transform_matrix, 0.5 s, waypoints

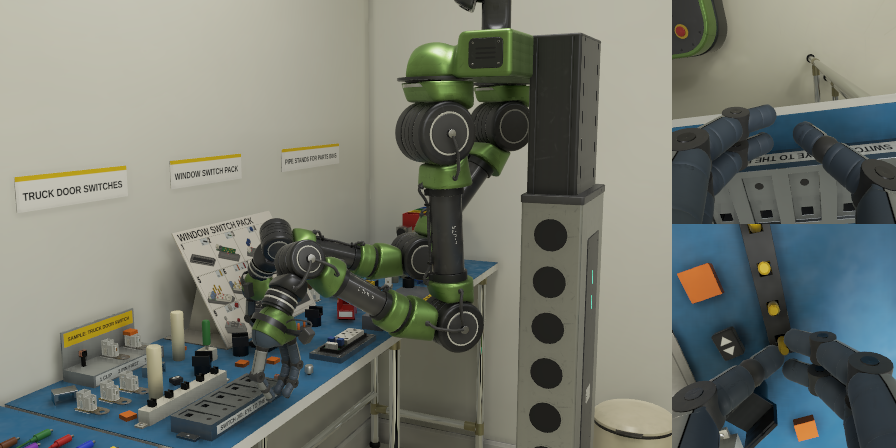R 504 187 31, -9 -5 -99, -99 10 9, 0, tips 0 -9 145, 12 9 147, -12 5 145. L 276 494 47, 0 0 -100, 21 98 0, 13, tips 0 15 145, 12 -14 147, -12 -15 147. Base. Camera -423 1545 545, 47 -87 -16, -88 -48 -1
right matrix: -0.091 -0.991 -0.093 0.504 -0.994 0.097 -0.054 0.187 0.062 0.088 -0.994 0.031; gripper: 0.000; thumb: 0.000 -0.009 0.145; index: 0.012 0.009 0.147; middle: -0.012 0.005 0.145
left matrix: -0.979 0.206 -0.004 0.276 0.206 0.979 -0.002 0.494 0.003 -0.003 -1.000 0.047; gripper: 0.013; thumb: 0.000 0.015 0.145; index: 0.012 -0.014 0.147; middle: -0.012 -0.015 0.147
base: 0.000 0.000 0.000

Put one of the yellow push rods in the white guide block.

right matrix: -0.082 -0.992 -0.093 0.407 -0.995 0.087 -0.055 0.116 0.063 0.088 -0.994 0.061; thumb: 0.000 -0.005 0.143; index: 0.012 0.003 0.145; middle: -0.012 0.006 0.145
left gripper: 0.012; thumb: 0.000 0.015 0.146
